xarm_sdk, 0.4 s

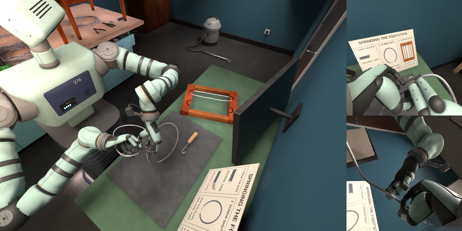R 483 -31 323, 92 0 -39, 34 51 79, 0, tips 13 35 91, 16 45 91, 5 38 53. L 474 -7 307, -26 -58 -77, -94 -4 35, 8, tips 15 -24 91, 15 -54 92, 5 -36 62. Base. Camera 725 -188 834, -37 54 -76, 82 57 1
right.set_servo_cartesian([482.7, -30.5, 323.2, 116.4, 28.0, 103.3])
right.set_gripper_position(0)
right.move_thumb(13.3, 35.4, 90.9)
right.move_index(15.8, 44.9, 91.4)
right.move_middle(5.4, 38.0, 53.1)
left.set_servo_cartesian([474.0, -7.2, 306.7, 155.5, -32.3, -73.9])
left.set_gripper_position(85)
left.move_thumb(14.9, -24.5, 90.6)
left.move_index(14.8, -54.0, 91.8)
left.move_middle(4.9, -36.3, 62.3)
base.move(0.0, 0.0, 0.0)

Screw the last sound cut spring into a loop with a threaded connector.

right.set_servo_cartesian([483.4, -30.5, 327.3, 105.1, 26.6, 102.2])
right.move_thumb(18.8, 58.2, 71.9)
right.move_index(20.8, 24.1, 73.8)
left.set_servo_cartesian([473.8, -6.2, 310.3, 154.5, -29.4, -74.0])
left.set_gripper_position(89)
left.move_thumb(15.0, -24.1, 90.6)
left.move_middle(4.9, -36.4, 62.2)
base.move(0.0, 0.1, 0.0)
